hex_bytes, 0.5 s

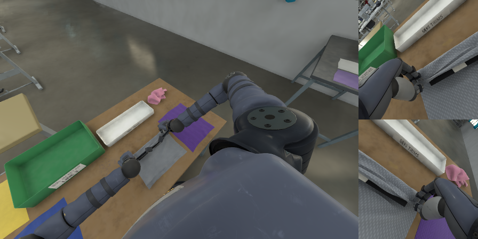R -94 702 363, 1 100 -1, -74 2 67, 0, tips 15 47 121, 20 59 125, 4 56 124, -13 54 122, -27 56 109. L -257 703 184, 2 100 -1, 74 -2 -67, 0, tips 16 -45 122, 21 -59 125, 4 -57 124, -13 -53 122, -27 -55 109. Base. Head -40 56. Camera 750, 0 83 56, 100 0 0

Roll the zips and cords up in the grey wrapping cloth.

8097B88C8800800800FFF80080080080080080080080080080080080080080080080984A8BE800800800FFF800800800800800800800800800800800800800800800800800800800800
